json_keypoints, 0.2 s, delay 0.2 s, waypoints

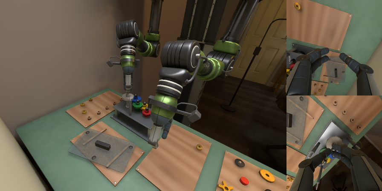R 468 -88 169, -3 -4 -100, -72 -69 5, 4, tips 0 -16 146, 12 5 146, -12 5 146. L 609 164 152, 0 0 -100, 98 18 0, 26, tips 0 22 145, 12 -21 147, -12 -21 147. Base. Camera 853 271 459, -69 -49 -53, -61 79 6
{"right": {"points": [472.2, -83.3, 288.7, 476.8, -79.3, 168.3, 459.4, -96.1, 169.5], "thumb": [0.0, -16.0, 145.6], "index": [11.5, 5.4, 145.8], "middle": [-11.5, 5.2, 145.6]}, "left": {"points": [608.4, 164.0, 272.0, 631.3, 167.6, 152.0, 585.8, 159.5, 152.0], "thumb": [0.0, 22.1, 145.3], "index": [11.5, -21.3, 146.5], "middle": [-11.5, -21.1, 146.6]}, "base": [0.0, 0.0, 0.000]}

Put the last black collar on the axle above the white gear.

{"right": {"points": [466.3, -83.9, 284.6, 473.2, -83.1, 164.4, 458.8, -96.9, 165.1], "thumb": [0.0, -12.0, 144.5], "index": [11.5, 1.1, 143.9], "middle": [-11.5, 3.4, 144.8]}, "left": {"points": [608.4, 163.4, 271.7, 630.8, 166.7, 151.6, 585.3, 158.6, 151.8], "thumb": [0.0, 22.6, 145.1], "index": [11.5, -21.0, 146.5], "middle": [-11.5, -21.0, 146.5]}, "base": [-0.4, 0.3, 0.000]}
